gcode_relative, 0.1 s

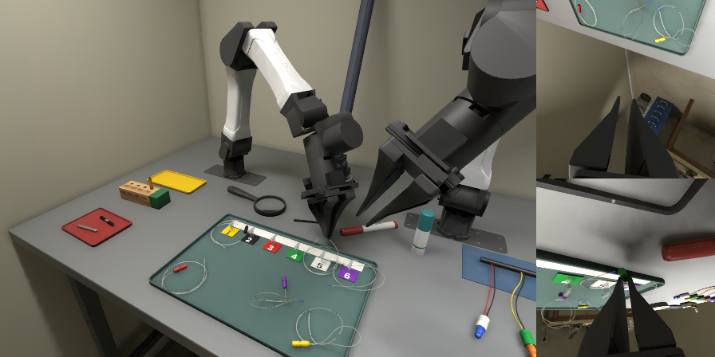R 239 65 29, 40 43 -81, -74 67 -1, 7. L 420 168 211, 44 -56 -70, 30 83 -47, 14. Camera 751 217 422, -77 -44 -46, -49 87 -1

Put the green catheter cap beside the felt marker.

T1 G91 G1 X-0.3 Y1.8 Z-3.9 A0.4 B-0.2 C-1.1 S6.5
T2 G91 G1 X0.0 Y0.0 Z0.0 A0.0 B0.0 C0.0 S13.8
